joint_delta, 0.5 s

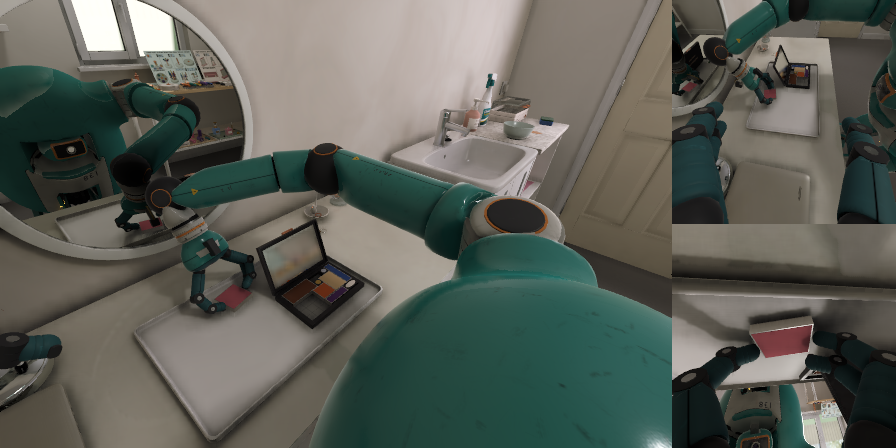R joints 117 39 -87 63 -63 105 -43, 509 -105 796, -52 -10 -85, 7 -99 8, 50, tips 0 -34 134, 12 37 137, -12 29 129. L joints 68 67 11 116 -59 89 -116, 429 169 1056, 7 -84 -54, -100 -3 -8, 126, tips 0 75 145, 12 -74 147, -12 -74 147. Torso joints 342. Base. Camera 84 161 1266, 49 -70 -52, -80 -59 4

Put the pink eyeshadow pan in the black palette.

R509492504473504517487504t500498500i500498498m500506504
